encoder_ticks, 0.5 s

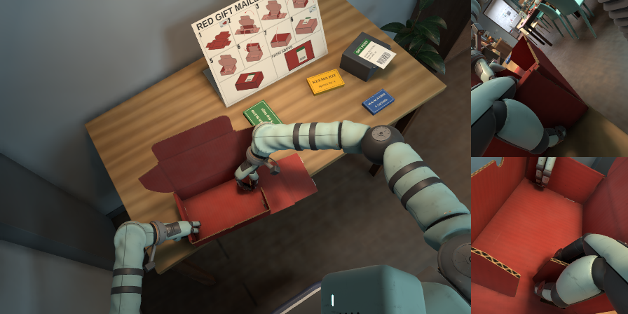R joints 79 34 -80 64 129 -63 -9, 533 -38 798, -34 -3 -94, 38 91 -17, 0, tips 13 33 104, 18 45 104, 3 46 104. L joints 48 48 -39 76 130 -86 -56, 508 187 798, 2 -17 -99, 16 97 -16, 8, tips 14 -31 103, 17 -50 104, 3 -54 104. Torso joints 216. Base. Camera 179 91 1811, 42 -13 -90, -51 -85 -12
2948,2432,1136,2779,3512,1331,1948,0,13,33,104,18,45,104,3,46,104,2597,2590,1602,2915,3530,1065,1412,8,14,-31,103,17,-50,104,3,-54,104,216,0,0,2048

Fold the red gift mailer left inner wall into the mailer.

2947,2433,1138,2781,3513,1328,1944,0,19,65,85,16,26,93,4,34,98,2591,2592,1601,2939,3511,1086,1430,0,17,-61,86,17,-30,95,4,-43,100,215,0,0,2048
